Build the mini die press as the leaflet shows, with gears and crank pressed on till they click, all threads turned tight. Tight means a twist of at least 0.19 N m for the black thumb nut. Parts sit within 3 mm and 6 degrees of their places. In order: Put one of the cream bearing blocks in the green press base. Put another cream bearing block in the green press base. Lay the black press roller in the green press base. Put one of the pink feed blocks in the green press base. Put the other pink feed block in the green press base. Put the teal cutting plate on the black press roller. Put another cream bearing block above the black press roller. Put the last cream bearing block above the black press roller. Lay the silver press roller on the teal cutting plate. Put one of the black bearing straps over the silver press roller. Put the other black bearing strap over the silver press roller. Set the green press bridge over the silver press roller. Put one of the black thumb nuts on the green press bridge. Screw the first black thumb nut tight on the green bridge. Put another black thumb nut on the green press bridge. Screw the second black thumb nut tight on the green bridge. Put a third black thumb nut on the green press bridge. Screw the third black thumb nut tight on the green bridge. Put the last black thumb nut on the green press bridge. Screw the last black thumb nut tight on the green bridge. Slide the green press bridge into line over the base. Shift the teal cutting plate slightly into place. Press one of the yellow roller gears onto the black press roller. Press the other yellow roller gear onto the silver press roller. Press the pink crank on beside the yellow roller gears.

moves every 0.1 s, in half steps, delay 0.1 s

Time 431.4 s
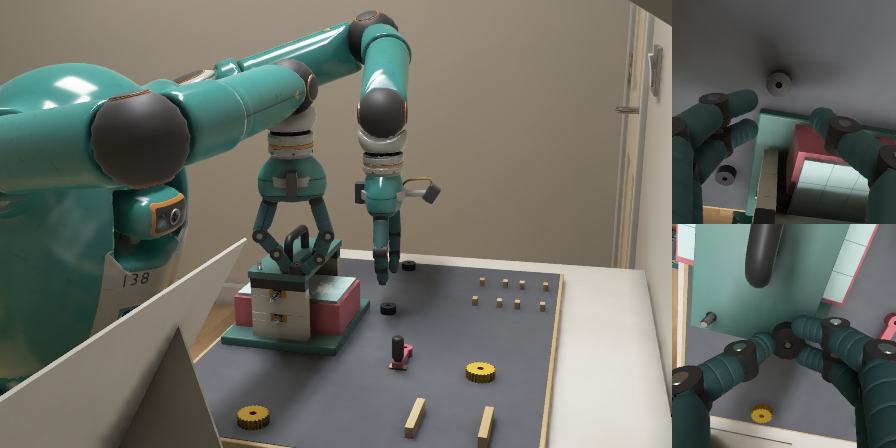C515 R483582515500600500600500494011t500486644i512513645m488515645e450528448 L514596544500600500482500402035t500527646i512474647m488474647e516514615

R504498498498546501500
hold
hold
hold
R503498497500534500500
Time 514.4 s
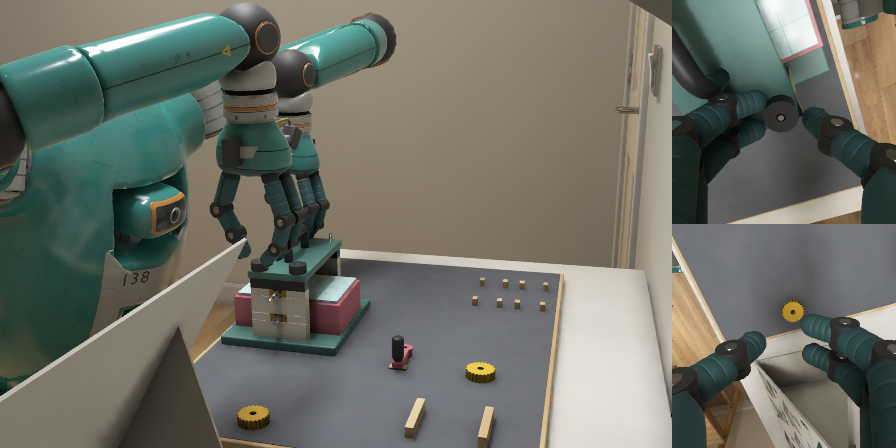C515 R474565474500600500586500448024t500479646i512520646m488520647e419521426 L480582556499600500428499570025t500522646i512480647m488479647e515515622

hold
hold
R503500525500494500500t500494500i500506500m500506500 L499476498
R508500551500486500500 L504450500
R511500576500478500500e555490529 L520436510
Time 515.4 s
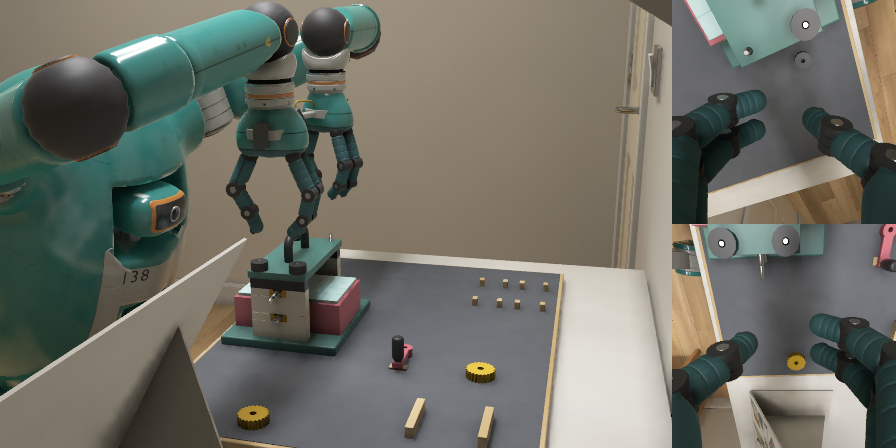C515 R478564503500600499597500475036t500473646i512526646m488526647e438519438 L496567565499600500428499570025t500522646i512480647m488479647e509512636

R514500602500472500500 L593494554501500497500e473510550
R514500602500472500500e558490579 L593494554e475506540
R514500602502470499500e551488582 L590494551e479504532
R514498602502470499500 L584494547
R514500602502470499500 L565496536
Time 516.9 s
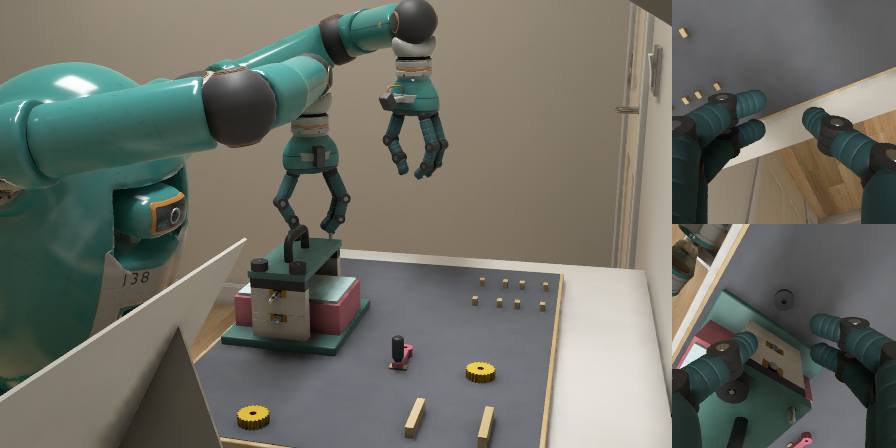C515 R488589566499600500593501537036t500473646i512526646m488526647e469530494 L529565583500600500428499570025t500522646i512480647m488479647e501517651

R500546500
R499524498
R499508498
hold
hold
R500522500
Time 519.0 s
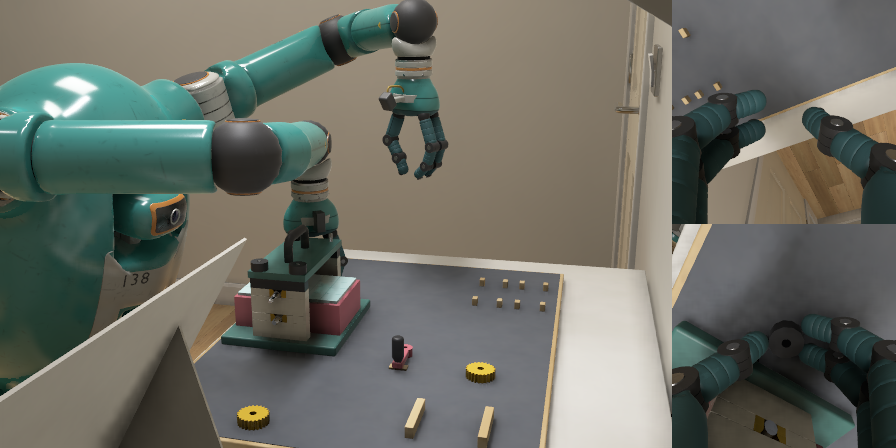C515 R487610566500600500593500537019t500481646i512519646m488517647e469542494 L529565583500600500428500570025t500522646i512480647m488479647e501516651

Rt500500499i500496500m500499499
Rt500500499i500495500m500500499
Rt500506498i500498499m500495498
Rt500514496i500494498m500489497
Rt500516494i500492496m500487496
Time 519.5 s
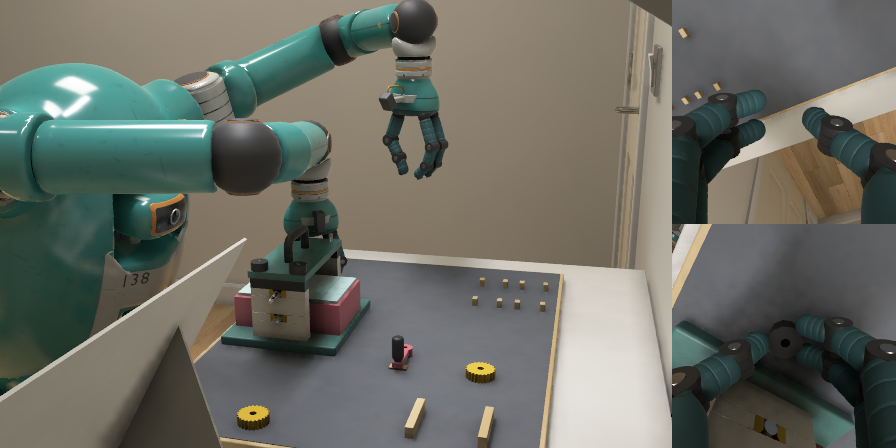C515 R487610566500600500593500537016t500482645i512516647m488515647e470542494 L529565583500600500428500570025t500522646i512480647m488479647e501516651

Ri500491497
Rt500513495i500491496
hold
hold
R500474500
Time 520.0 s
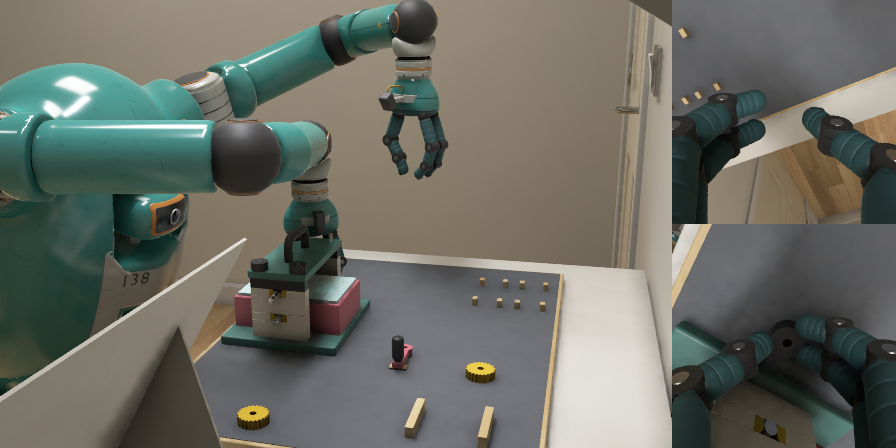C515 R487610566500600500593500537014t500484645i512516646m488515647e470542494 L529565583500600500428500570025t500522646i512480647m488479647e501516651

R500446500e499464498
R500418500e497448499
R500402500e496442502
R500394500
R500396500501498502500
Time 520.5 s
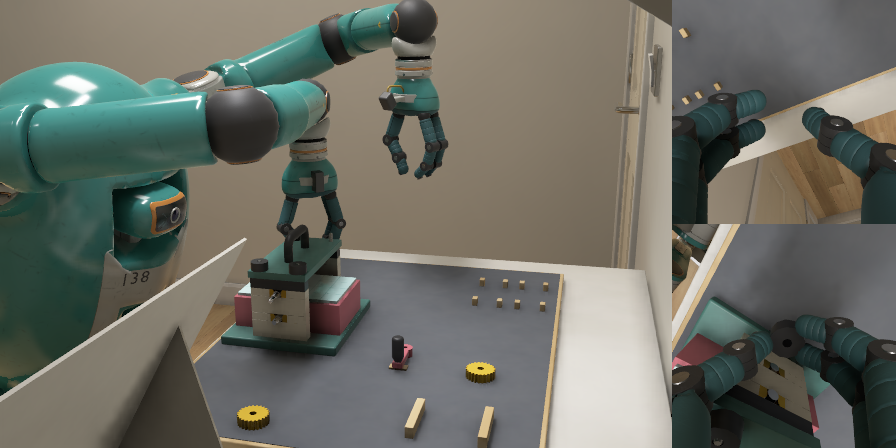C515 R487591566501600500593500537014t500484645i512516646m488515647e469532494 L529565583500600500428500570025t500522646i512480647m488479647e501516651

R501414497501490502500
R501440497500480500500
R503466497500472500500
R504482494500466500500
R504492494500462500500
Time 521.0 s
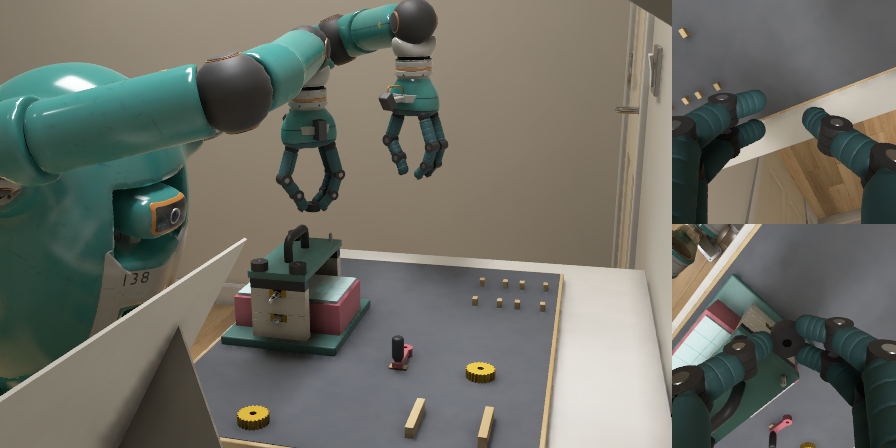C515 R488573565500600500586500552014t500484645i512516646m488515647e468523494 L529565583500600500428500570025t500522646i512480647m488479647e501516651

R504496494500462500500
R504498494500462500500
R504498494500464500500e499500494
R504498494500464500500
R504500494500462500500
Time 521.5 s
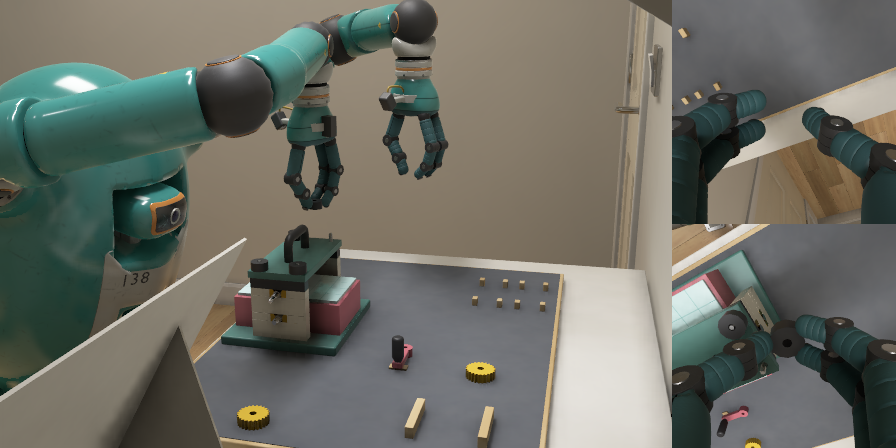C515 R489572563500600500560500580014t500484645i512516646m488515647e468524492 L529565583500600500428500570025t500522646i512480647m488479647e501516651

R504500494500462500500
R504500494501462502500
R504500494501462502500
R504500494500462500500
R504500494500464500500
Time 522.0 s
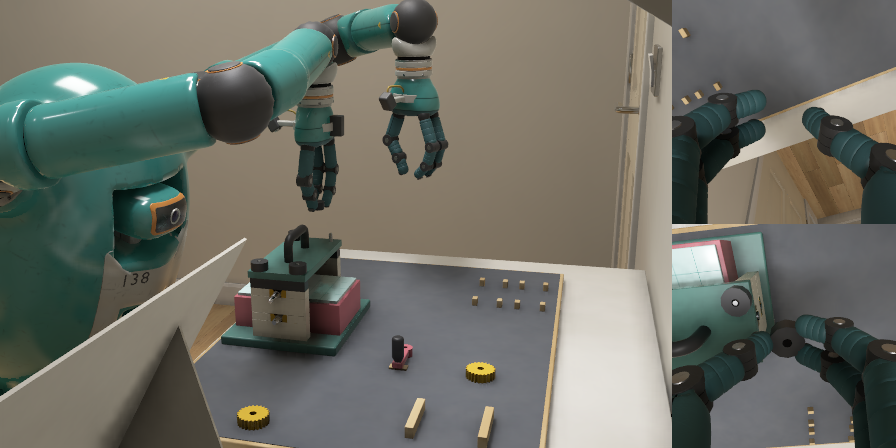C515 R490572562499600501528500596014t500484645i512516646m488515647e468526491 L529565583500600500428500570025t500522646i512480647m488479647e501516651

R504502494500464500500
R504502494500462500500e498502492
R504502494500462500500
R504500494500462500500
R504502494502464499500
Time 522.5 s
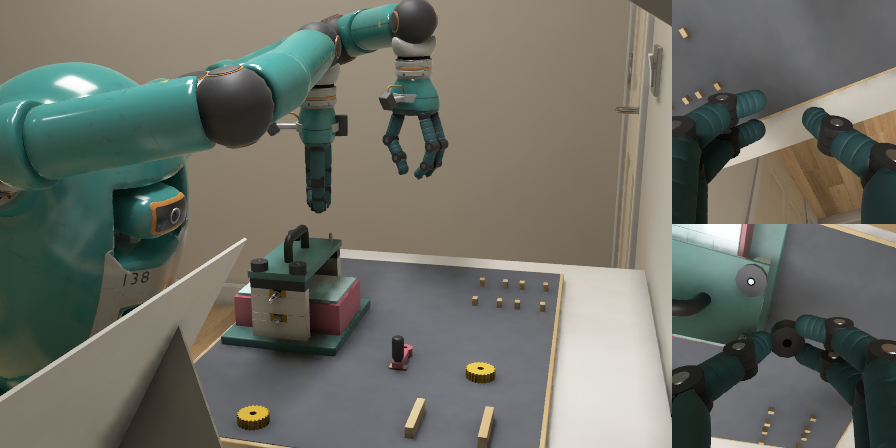C515 R491573560498600500497499600014t500484645i512516646m488515647e468526490 L529565583500600500428500570025t500522646i512480647m488479647e501516651

R505500496502464499500
R505500496500462500500
R504500494500462500500
R502502495500462500500
R504502494500462500500
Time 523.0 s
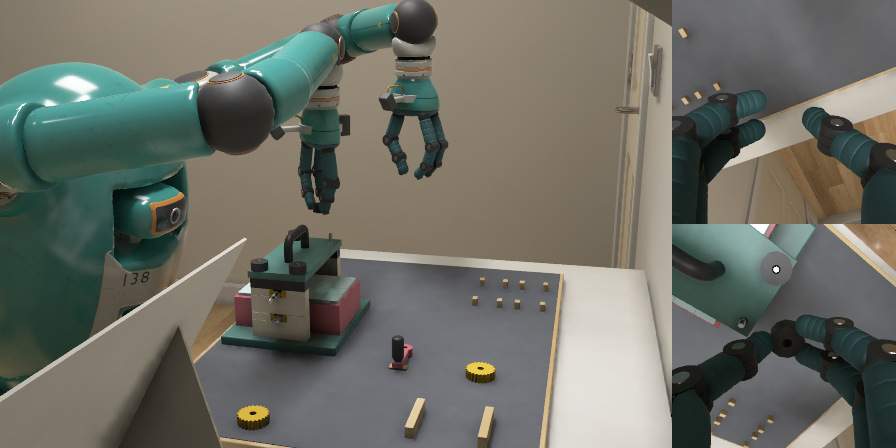C515 R492573559498600501463498593014t500484645i512516646m488515647e468528489 L529565583500600500428500570025t500522646i512480647m488479647e501516651

R504502494501462502500
R504500494501464502500e499498498
R504500494500464500500
R504500494500462500500
R504504494500462500500
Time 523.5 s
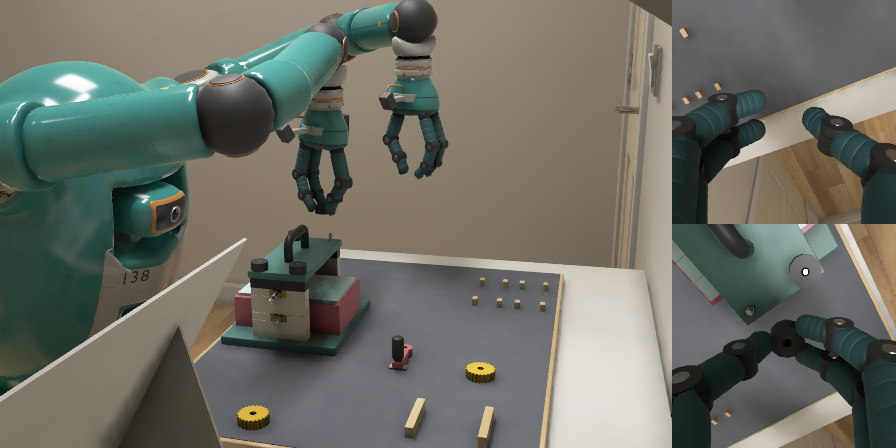C515 R493573557497600500430498572014t500484645i512516646m488515647e468529488 L529565583500600500428500570025t500522646i512480647m488479647e501516651

R504502494502462499500
R504500494502462499500
R504500494500464500500e497482495
R504500494500464500500e497472497
R504500494500462500500
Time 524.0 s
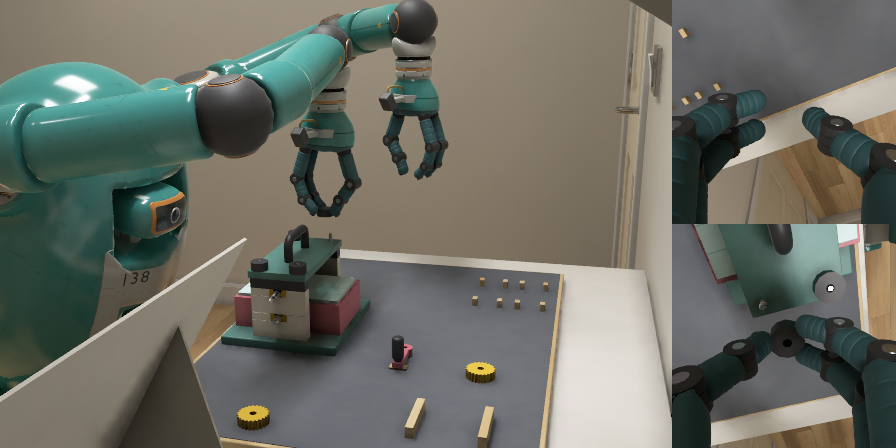C515 R494573555497600500410497544014t500484645i512516646m488515647e468527487 L529565583500600500428499570025t500522646i512480647m488479647e501516651

R504500494500462500500
R504504494501462502500
R504502494502462499500
R502502495500464500500
R502500495500464500500
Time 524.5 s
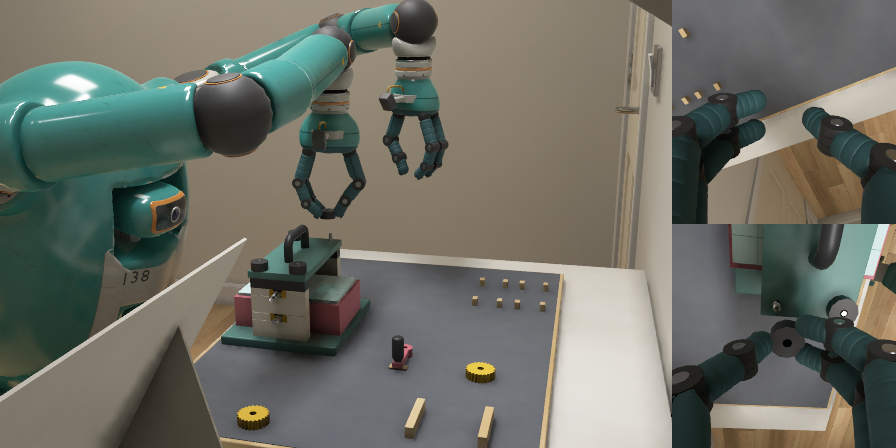C515 R494574553497600499401497510014t500484645i512516646m488515647e468528486 L529565583500600500428500570025t500522646i512480647m488479647e501516651

R503500497500468500500
R503500497500476500500
R501500497500488500500
R502500499500496500500
hold
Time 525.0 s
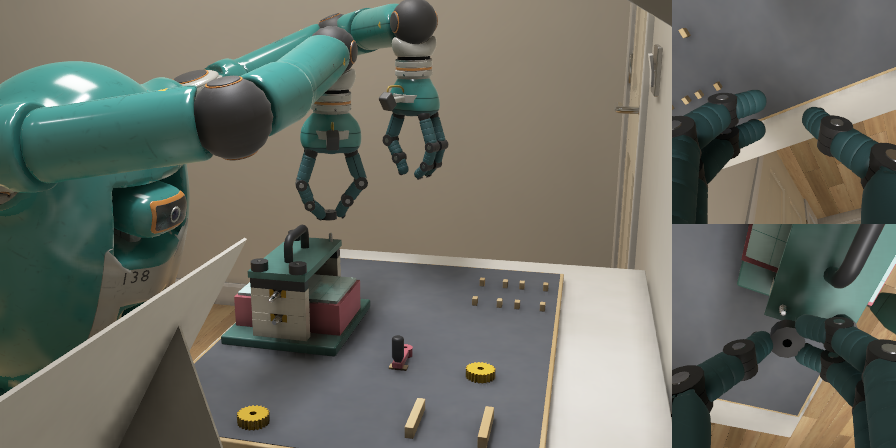C515 R495574553496600499400496491014t500484645i512516646m488515647e468529486 L529565583500600500428500570025t500522646i512480647m488479647e501516651

R500500500
R499502498
R500512491501500497500
R501520484501500493500
R500522487502500495500
R499518494
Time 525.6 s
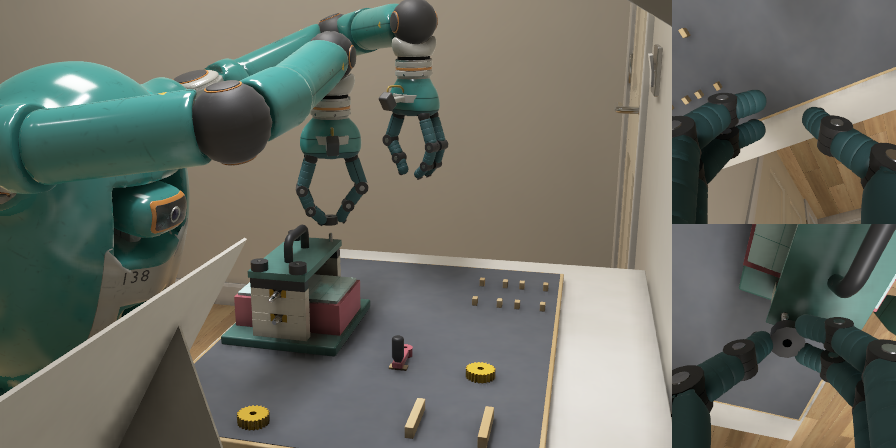C515 R495577550500600499400500491014t500484645i512516646m488515647e467531483 L529565583500600500428500570025t500522646i512480647m488479647e501516651

R500516500
R502514499
R500510500
hold
R500500500
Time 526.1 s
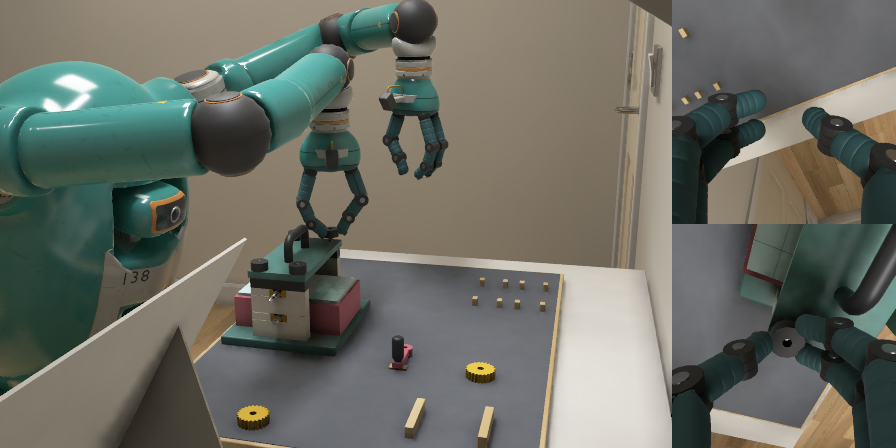C515 R495580550500600500400500491014t500484645i512516646m488515647e467533482 L529565583500600500428500570025t500522646i512480647m488479647e501516651

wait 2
R500504500
R500508500500508500500e500494500
R500508500500546500500
R499502498500588500500
R499502498500608500500i500491497m500486494
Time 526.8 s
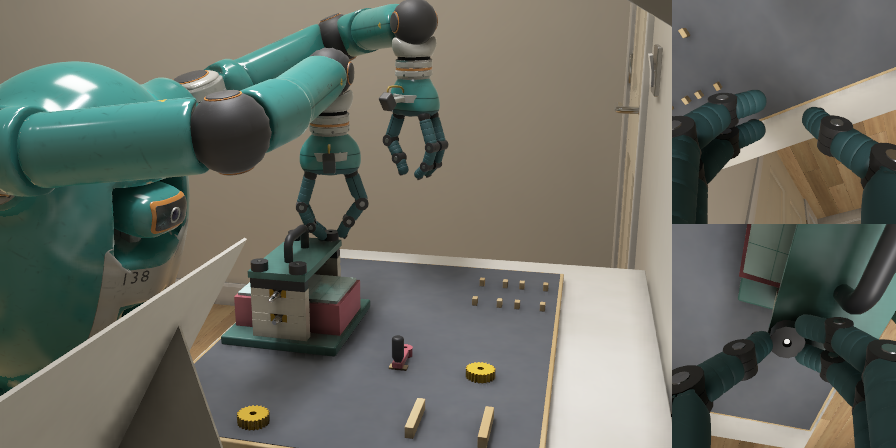C515 R495581550500600500400500505014t500484645i512516646m488515647e467532482 L529565583500600500428500570025t500522646i512480647m488479647e501516651

R500502500500612500500i500492498m500487495
R500500500500612500500e499490498
R500500500500614500500t500515494i500491497m500486495
R500502500500614500500t500517493i500489496m500485494
R500502500500614500500t500515494i500490497m500486495e498488501
